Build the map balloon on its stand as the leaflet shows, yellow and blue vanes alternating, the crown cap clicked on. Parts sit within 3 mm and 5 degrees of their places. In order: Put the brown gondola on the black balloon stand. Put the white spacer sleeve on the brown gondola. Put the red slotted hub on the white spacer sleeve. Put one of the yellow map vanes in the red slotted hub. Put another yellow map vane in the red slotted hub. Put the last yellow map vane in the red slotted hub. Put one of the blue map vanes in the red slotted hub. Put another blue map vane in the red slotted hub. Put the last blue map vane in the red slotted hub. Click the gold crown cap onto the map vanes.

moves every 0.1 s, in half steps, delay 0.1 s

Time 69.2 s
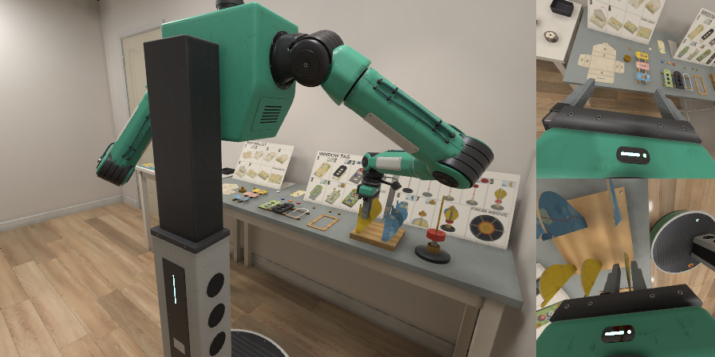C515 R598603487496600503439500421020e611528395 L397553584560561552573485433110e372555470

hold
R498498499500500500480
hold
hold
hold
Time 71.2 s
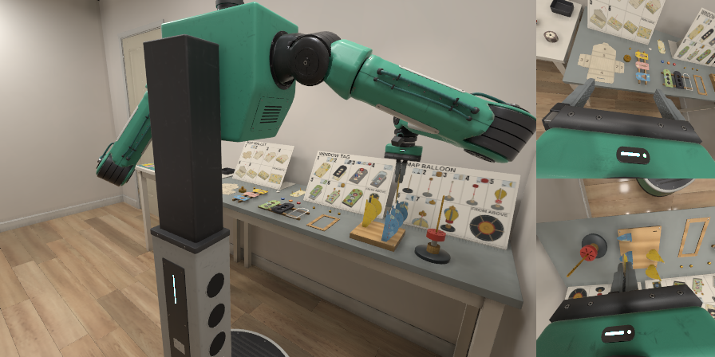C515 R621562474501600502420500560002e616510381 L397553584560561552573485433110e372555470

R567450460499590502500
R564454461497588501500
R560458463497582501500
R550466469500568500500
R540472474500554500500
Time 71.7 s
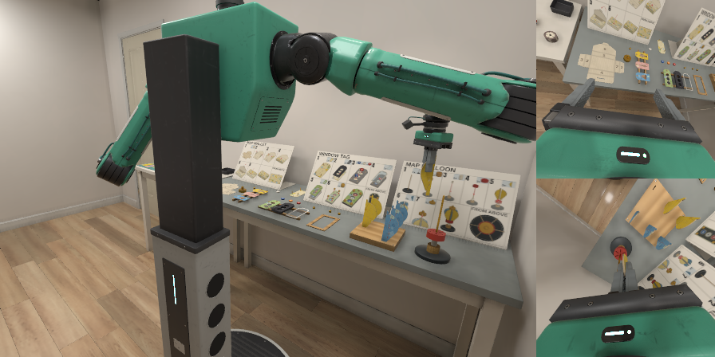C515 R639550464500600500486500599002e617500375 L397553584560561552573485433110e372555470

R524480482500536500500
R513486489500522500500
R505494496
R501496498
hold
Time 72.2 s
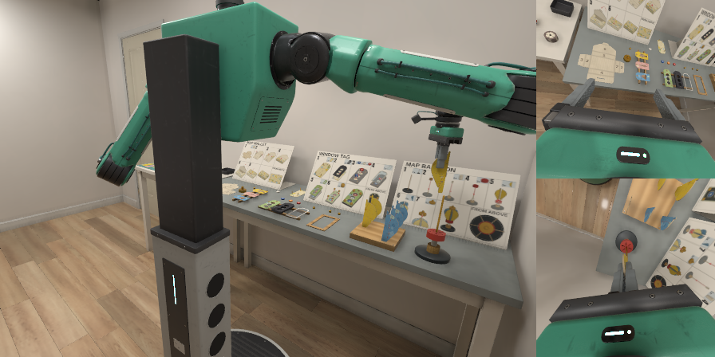C515 R644546461500600500510500600002e617496373 L397553584560561552573485433110e372555470

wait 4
R497498498
hold
hold
R498496499500502500500
hold
R497512498500500500500
R492536493
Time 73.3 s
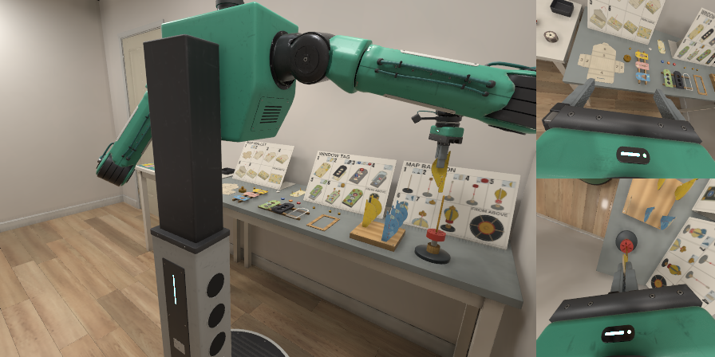C515 R644546461500600500511500599002e617496372 L397553584560561552573485433110e372555470

R491564492
R492588493
R495604497
R497606498501498498500
R498592499
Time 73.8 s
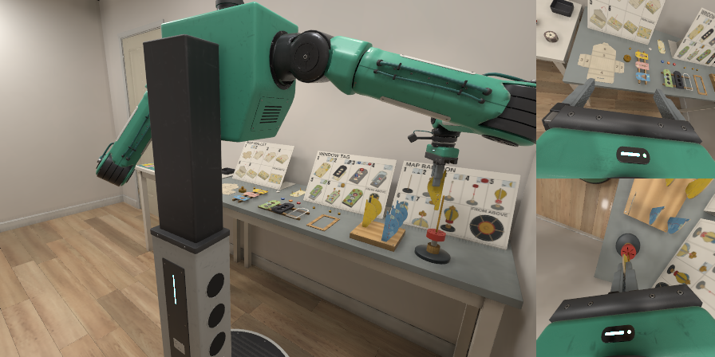C515 R642564460499600500510500599002e615503372 L397553584560561552573485433110e372555470

R498568499
R497540498
R497516498
hold
hold
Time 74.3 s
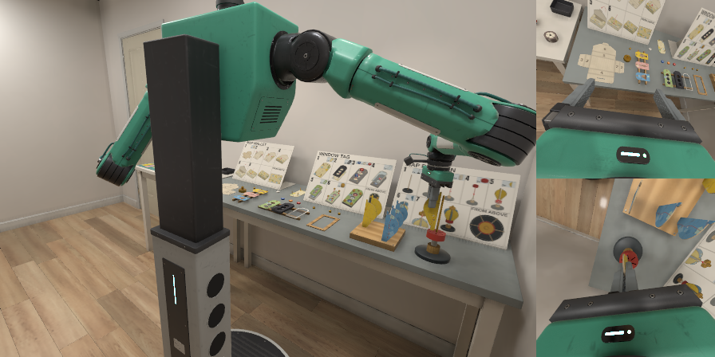C515 R642580460500600500509500600002e612511373 L397553584560561552573485433110e372555470

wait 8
R500500500
R501504503
R501506503
R500506500
R500504500
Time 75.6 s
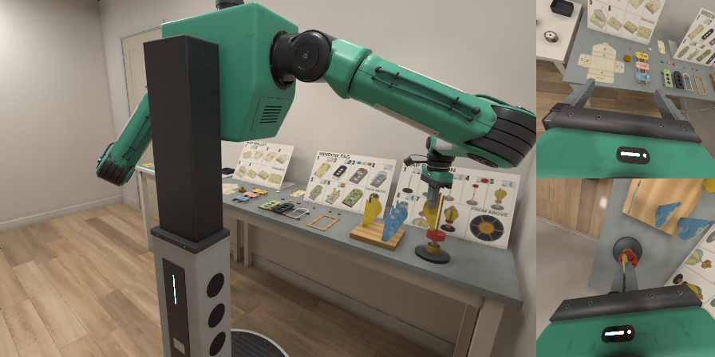C515 R643581461500600500509500600002e612512374 L397553584560561552573485433110e372555470

R498502499
R498502499
R498502499
R498506499
R498508499
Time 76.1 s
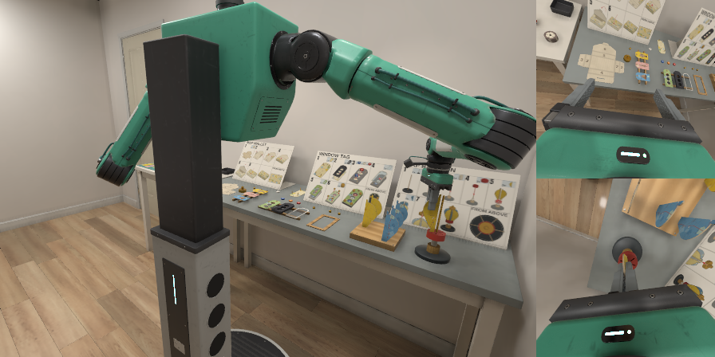C515 R643583461500600500509500600002e612513374 L397553584560561552573485433110e372555470

R498510499
R498508499
R498508499
R498510499
R498510499
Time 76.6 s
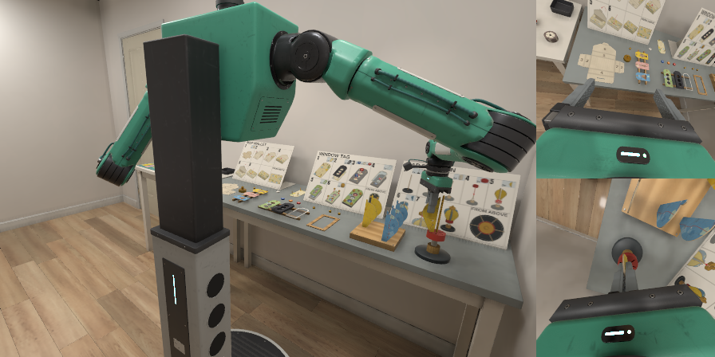C515 R643585461500600500509500600002e611514375 L397553584560561552573485433110e372555470

hold
hold
hold
R498500499500500500513
hold
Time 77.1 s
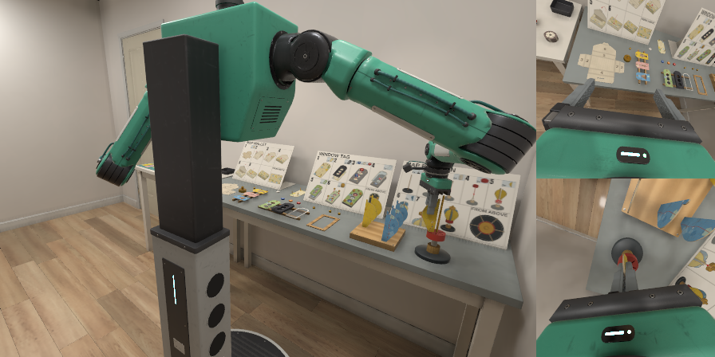C515 R643587461500600500509500600002e611515375 L397553584560561552573485433110e372555470

hold
hold
R498488496
R498460496
R497426501
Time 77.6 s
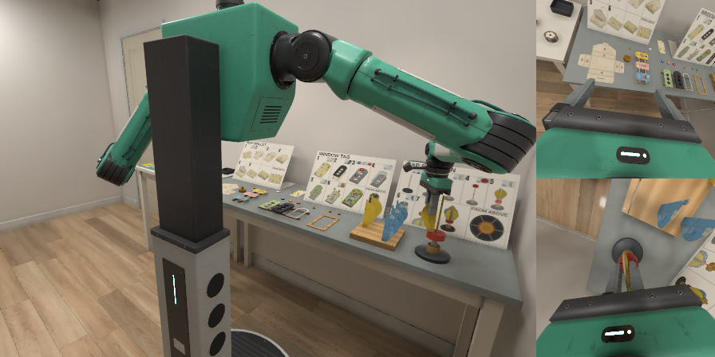C515 R643585461500600500509500600015e611514375 L397553584560561552573485433110e372555470

R491398508
R481402517500486500500
R469452531500454500500
R459500543500422500503
R457524547500410500500
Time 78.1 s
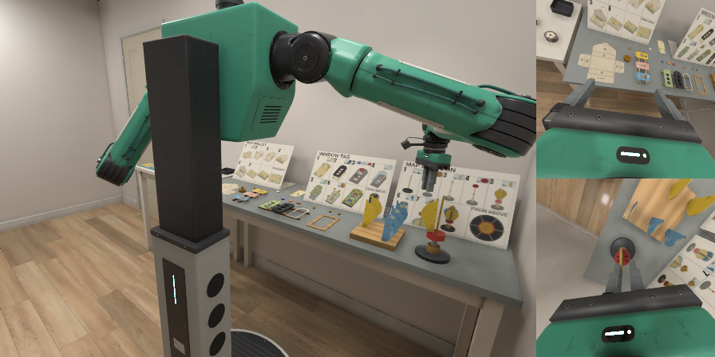C515 R638568466500600500487500599017e615507375 L397553584560561552573485433110e372555470

R460524546501408498500
R459524543501408498500
R457524542501408498500
R457524542501406498500
R458524545502406501503
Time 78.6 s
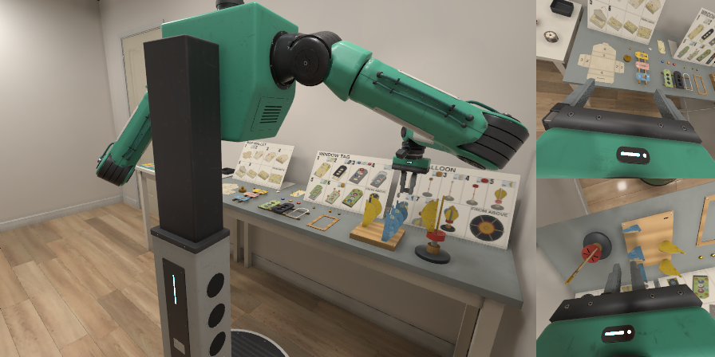C515 R628574478501600501417500556018e615515384 L397553584560561552573485433110e372555470

R460524546502408501500
R459524543503408499500
R457524542503408499500
R457522542503408499500
R461522540502414501500
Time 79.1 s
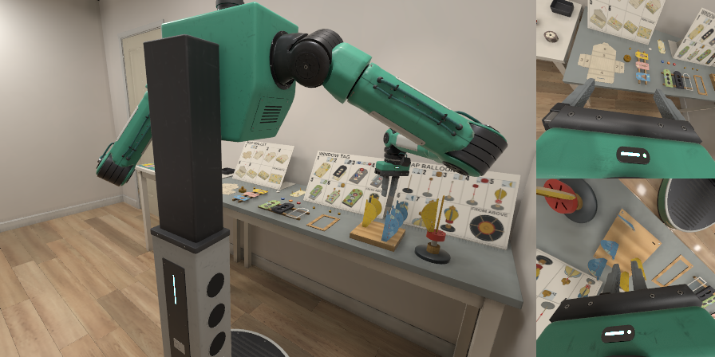C515 R617581490499600503403499475021e615521394 L397553584560561552573485433110e372555470

R466520536502422501500
R470516532502434501500
R477512524503450499500
R483508513502466501500
R492504507500480500500
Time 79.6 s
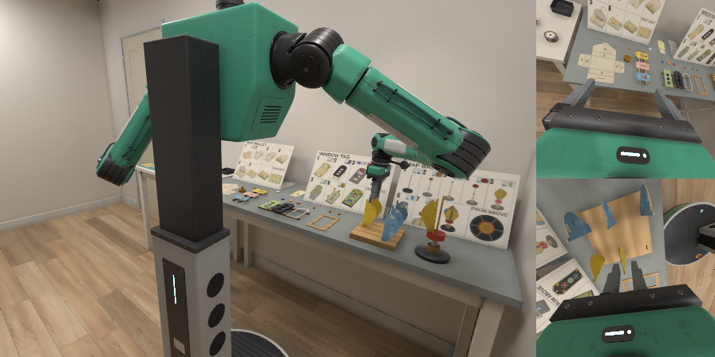C515 R609586498496600503434500425021e615524403 L397553584560561552573485433110e372555470

R497500501500492500500
hold
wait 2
R498498499
R500504500
R505522507
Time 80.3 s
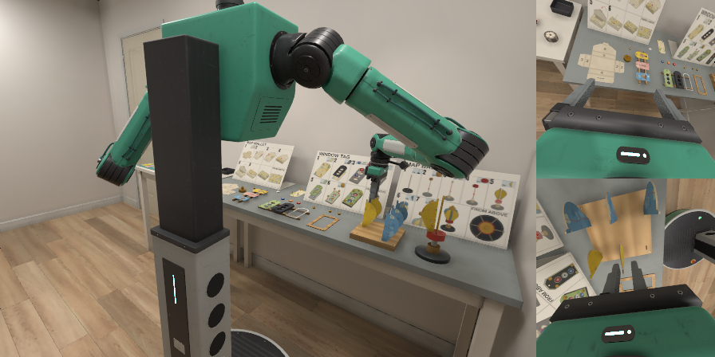C515 R609586499496600503439500421021e615525405 L397553584560561552573485433110e372555470

R509542512
R507562511
R501568505501500498500
R497558501
R498538499
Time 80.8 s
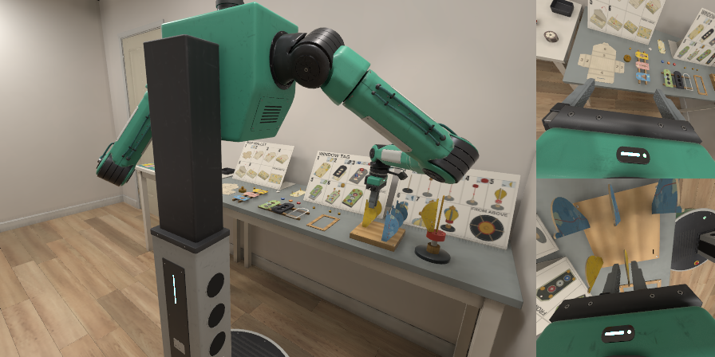C515 R610599501496600502439499421021e612529408 L397553584560561552573485433110e372555470

R498516499
hold
hold
R499498497500500500479
hold
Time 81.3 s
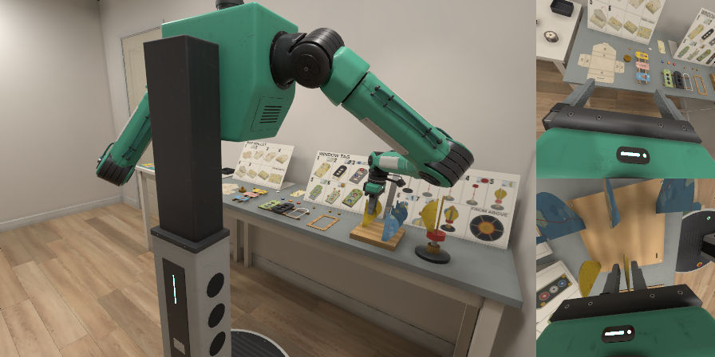C515 R610604501496600503439500421021e611531409 L397553584560561552573485433110e372555470

hold
hold
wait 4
R500498500
R502498501
hold
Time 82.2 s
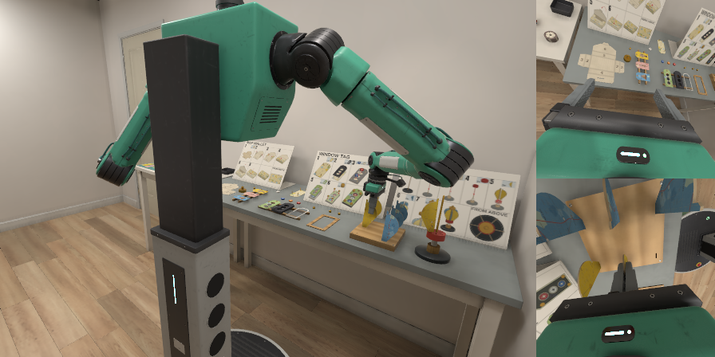C515 R610604501496600502439499421002e611531409 L397553584560561552573485433110e372555470

hold
R502474497
R507444492501502498500
R518418480501508498500
R527406465500514500500
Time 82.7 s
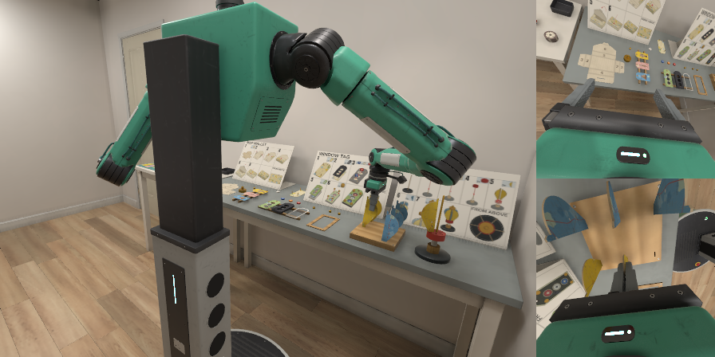C515 R611599501496600502439500421002e613529408 L397553584560561552573485433110e372555470

R534398457498516499500
R534396457498516499500
R535396458498518499500
R535398458498518499500
R537400455498516499500
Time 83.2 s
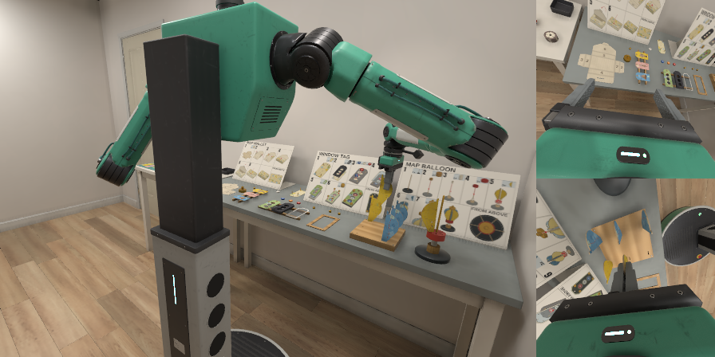C515 R619573491498600502428500431002e619516397 L397553584560561552573485433110e372555470

R539404451498516499500
R546414443497516501500
R556426435497518501500
R566444425500518500500
R570464418500518500500
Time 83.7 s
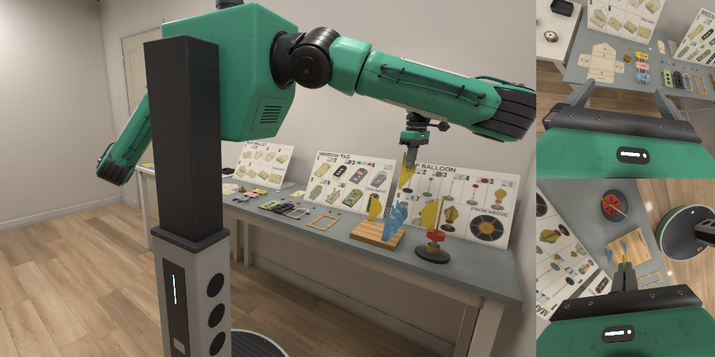C515 R631549478499600501418500443002e622499385 L397553584560561552573485433110e372555470

R571482416498516499500
R572494419498516499500
R563502430498514499500
R549504443499512497500
R532504461
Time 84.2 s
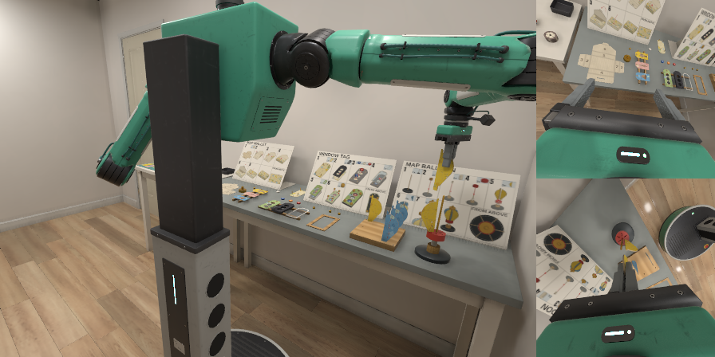C515 R650545458499600500410499455002e619480370 L397553584560561552573485433110e372555470

R518502476498504499500
R507500488
hold
hold
hold
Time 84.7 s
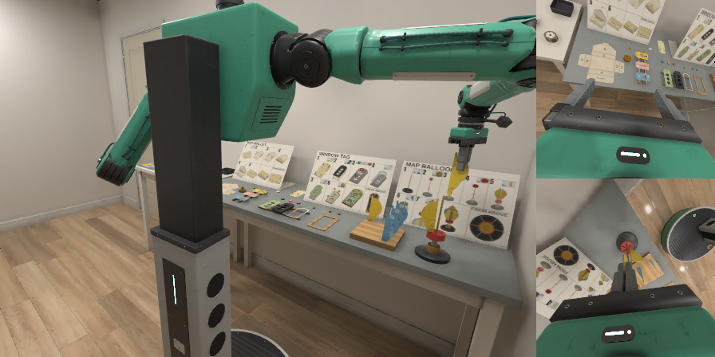C515 R656546452500600499409500459002e618475368 L398553584560561552573485433110e372555470

hold
hold
hold
R496498500
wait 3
R498516499
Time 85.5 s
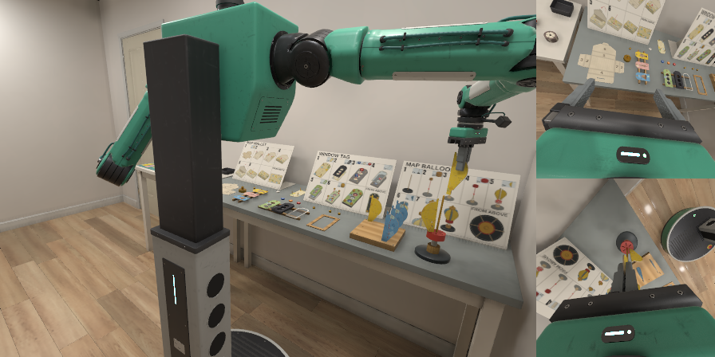C515 R655546452500600499409500459002e618475368 L397553584560561552573485433110e372555470

R499536502
R501560503503500499500
R502574504
R501584503
R500586500
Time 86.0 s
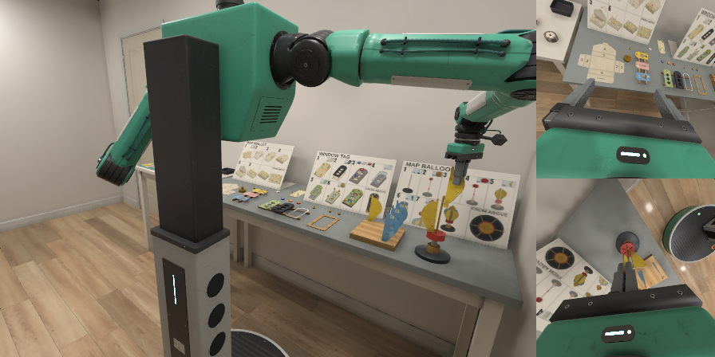C515 R656560453500600500409500459002e619481370 L397553584560561552573485433110e372555470

R498582499
R497574498
R497556498
R498538499
R497516501
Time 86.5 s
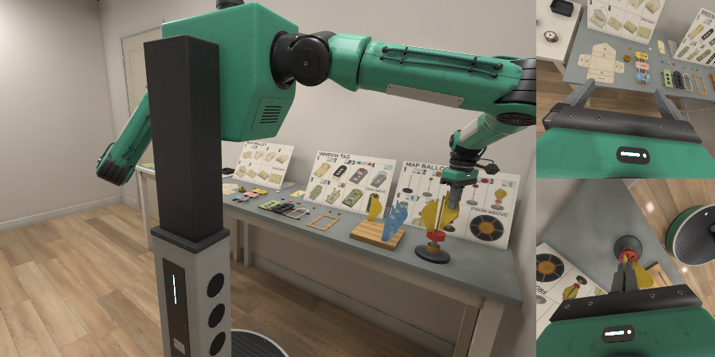C515 R656579452500600500409500459002e619492373 L398553584560561552573485433110e372555470

hold
R498496499
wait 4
R500496500
hold
hold
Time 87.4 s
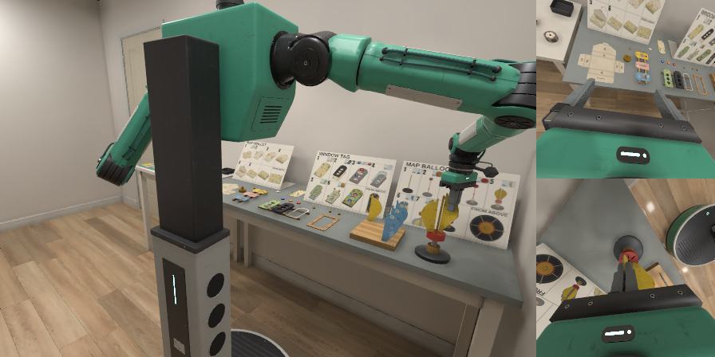C515 R656581453500600500409500459002e618493373 L397553584560561552573485433110e372555470

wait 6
R498500496
R495500493
R494500490
R494502490
R496504495
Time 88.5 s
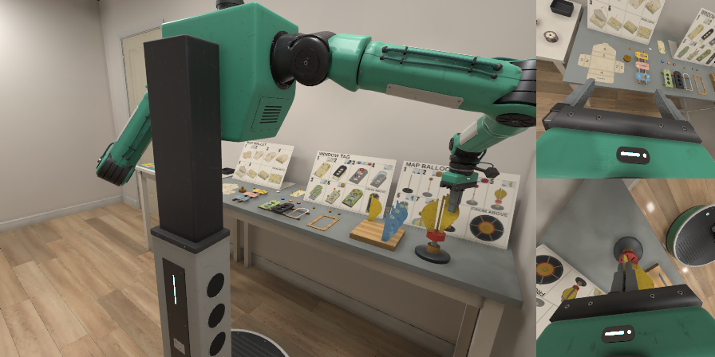C515 R656581451500600500409501459002e618492373 L397553584560561552573485433110e372555470

R497504498
hold
R498502499
hold
R498504499
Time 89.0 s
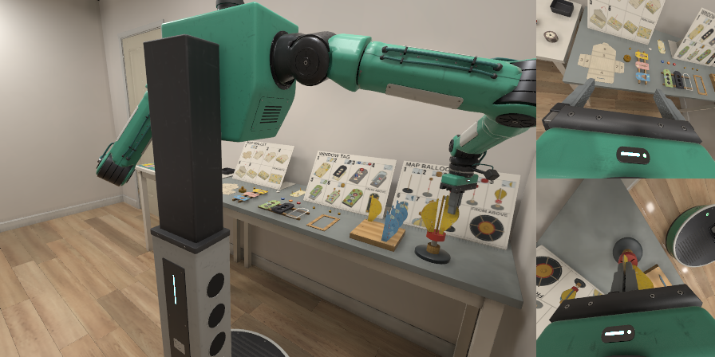C515 R655582451500600500409500459002e618492373 L397553584560561552573485433110e372555470

R498506499
R498510499
R498510499
R498510499
R498508499
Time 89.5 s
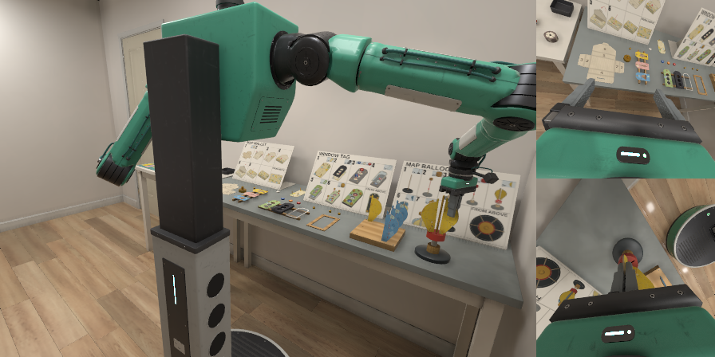C515 R655585451500600500409500459002e618494373 L398553584560561552573485433110e372555470

R497506498
hold
R497498501
hold
hold
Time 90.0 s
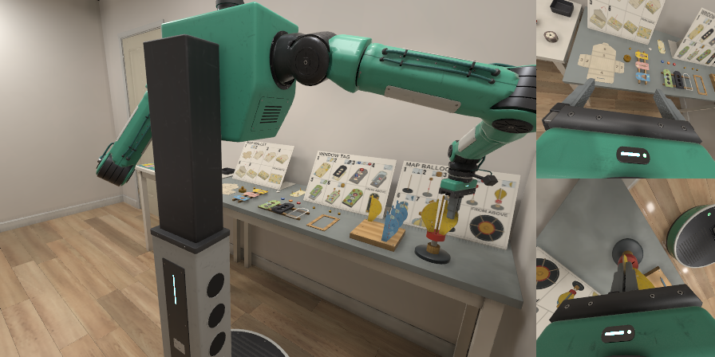C515 R655586451500600500409500459002e618495373 L397553584560561552573485433110e372555470

hold
R498498499500500500513
hold
hold
hold
R497490498
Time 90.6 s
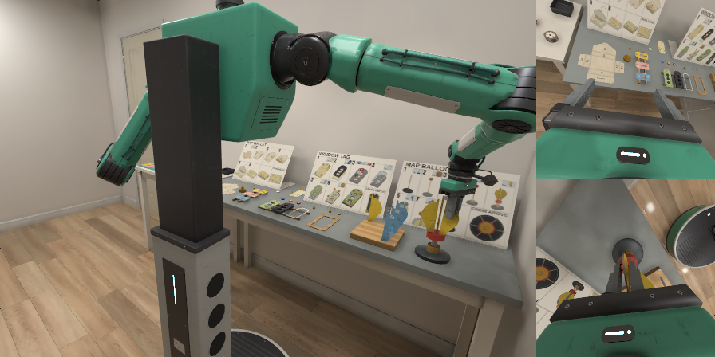C515 R655586451500600500409500459015e618495374 L397553584560561552573485433110e372555470

R497466498
R498438499
R498412499
R491406508500498500500
R476426537500494500500
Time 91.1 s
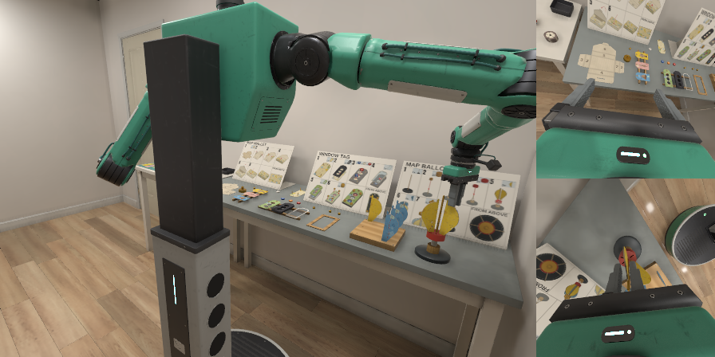C515 R655572451501600500409501459015e618488371 L398553584560561552573485433110e372555470

R461464565499488502503
R451498585501484503500
R448518590502480501500e509574561
R447530592502478501500
R448532590502478501500
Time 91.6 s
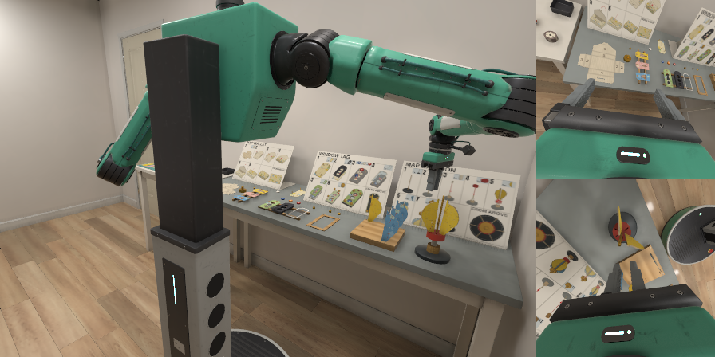C515 R645568470499600501415500447018e620498379 L398553584560561552573485433110e372555470

R447534589502480501500
R448534588502480501503
R448538588502478501500
R450536587502480501500
R451534585502480501500
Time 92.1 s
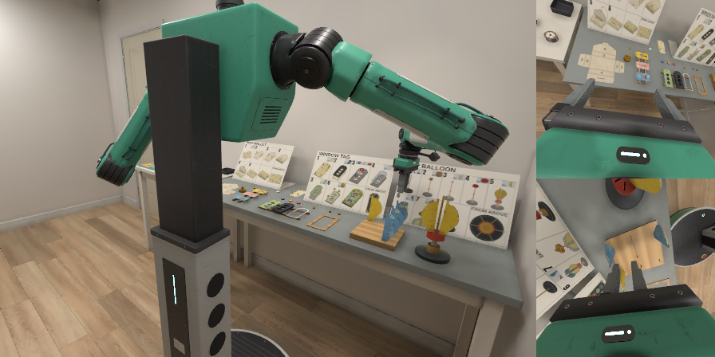C515 R631578494497600502427499431021e619516399 L397553584560561552573485433110e372555470

R453532579502482501500
R461528565503484499500
R470520549503488499500
R480512530502492501500
R488506516500496500500
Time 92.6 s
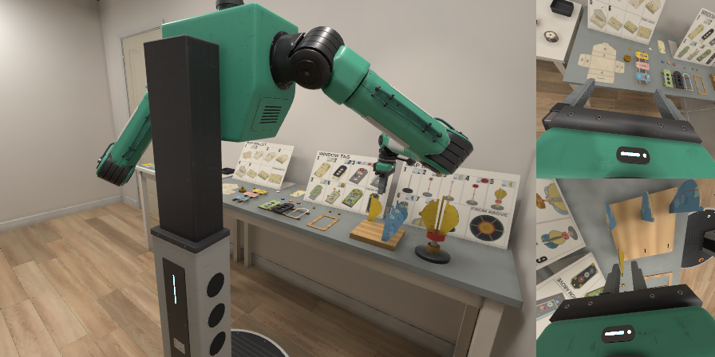C515 R621586512496600502438500422021e616525417 L397553584560561552573485433110e372555470

R494502506
hold
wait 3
R499500497
hold
hold
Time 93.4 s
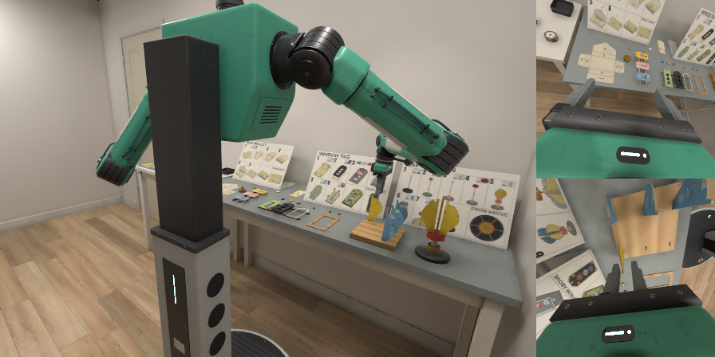C515 R620586513496600502439500421021e615526419 L397553584560561552573485433110e372555470

hold
R506518506
R512540511
R507560511
R501568505
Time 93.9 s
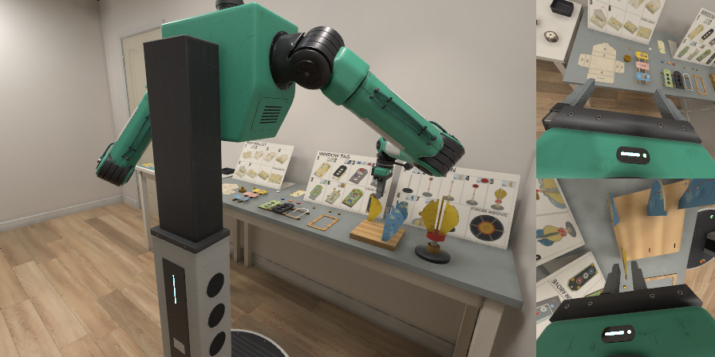C515 R622592515496600502439499421021e614528421 L397553584560561552573485433110e372555470

R497560501
R498540499
R498520499
hold
hold
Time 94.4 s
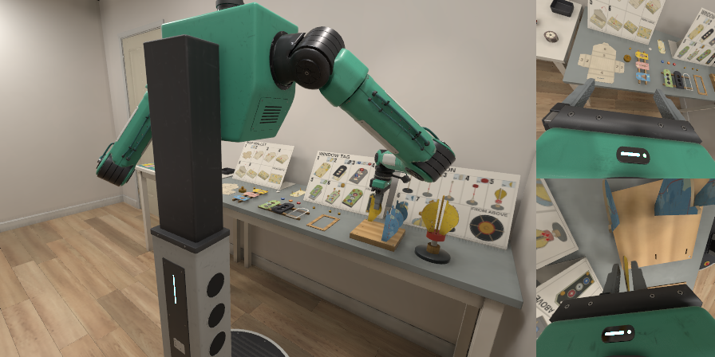C515 R622604516496600502439499421021e611532424 L397553584560561552573485433110e372555470

R499498497500500500479
hold
hold
hold
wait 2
R502474497500496500500
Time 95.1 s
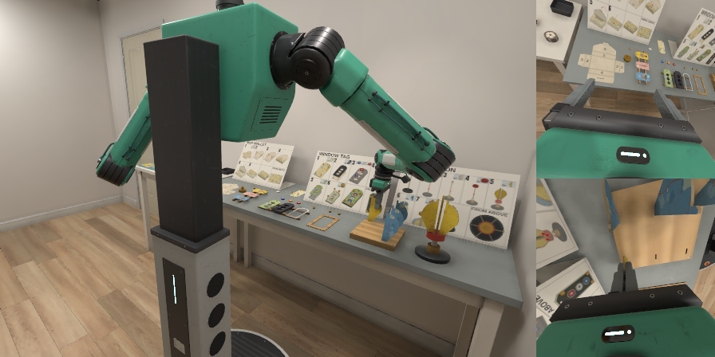C515 R622604515496600502439499421002e611532424 L397553584560561552573485433110e372555470

R505446491500490500500
R516416477500472500500
R525400461498452499500
R531390453498440499500
R533388450500434500500
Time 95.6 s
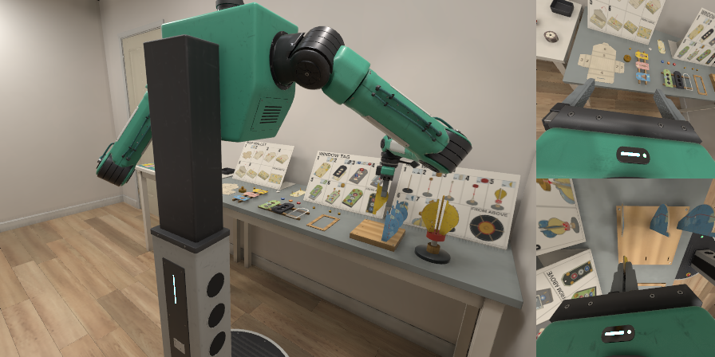C515 R625586510497600501460500408002e616525418 L397553584560561552573485433110e372555470

R534388448500432500500
R537388447501432498500
R541396440499432497500
R549406431499432497500
R556422419501432498500
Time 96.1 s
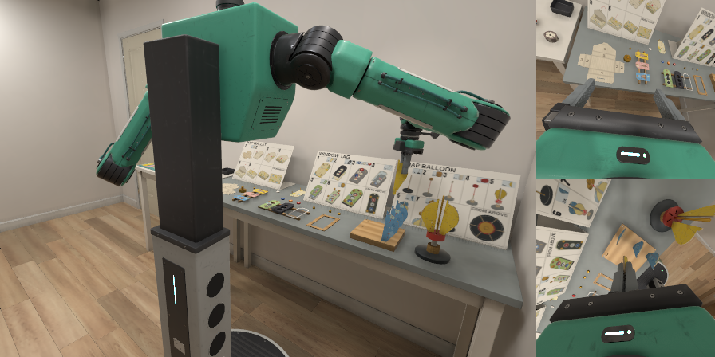C515 R636558496498600500521500402002e624508406 L397553584560561552573485433110e372555470

R562440411501434498500
R563462409501438498500
R560478415500442500500
R551488428500450500500
R539494444499462497500
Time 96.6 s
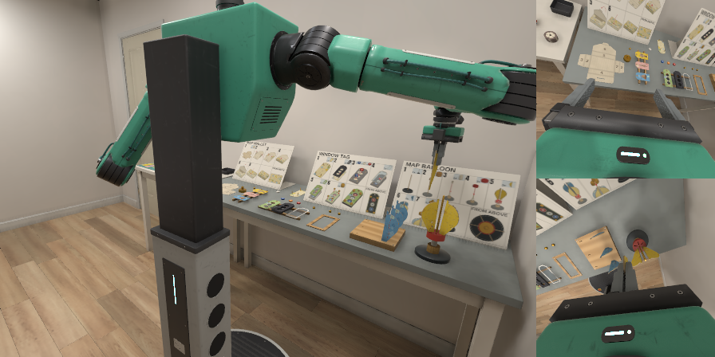C515 R652547474499600500570501429002e624492387 L397553584560561552573485433110e372555470

R526496462499474497500
R514496476501484498500
R505498487
R500498496500498500500
hold
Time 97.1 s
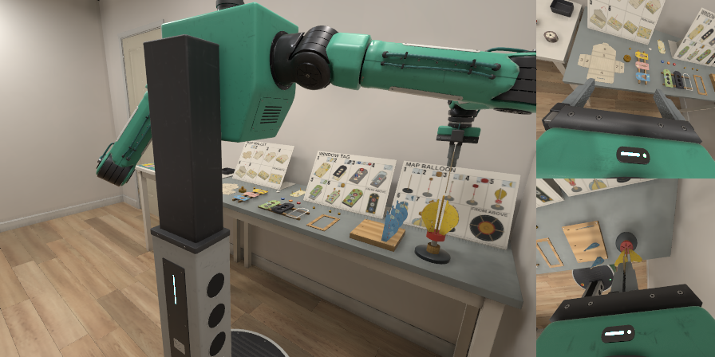C515 R658546467500600500581500442002e623487380 L397553584560561552573485433110e372555470

hold
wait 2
R496498500
hold
R496498500
hold
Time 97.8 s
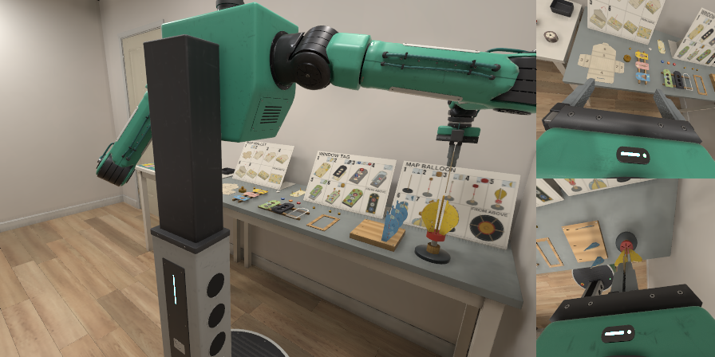C515 R658546467500600500581500442002e623487381 L397553584560561552573485433110e372555470

hold
hold
R496514502
R495534504500502500500
R496558502
R497574501
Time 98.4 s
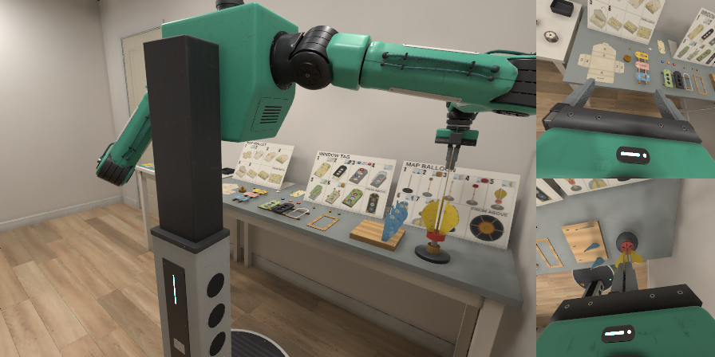C515 R657550468500600500581500442002e623489381 L397553584560561552573485433110e372555470

R498586499
R498588499
R498582499
R497572498
R497554498e500516512
